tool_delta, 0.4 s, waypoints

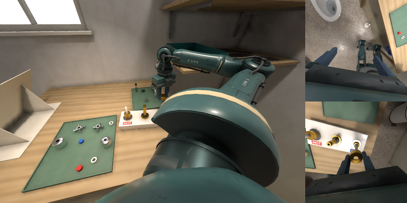R 54 309 444, 0 100 0, 84 0 54, 35. L -380 146 -194, 0 100 0, 49 0 87, 110. Base. Head -61 38. Camera 1309, 0 61 79, 100 0 0

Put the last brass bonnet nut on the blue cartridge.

R499501532500500500465 L500500500 B500500500
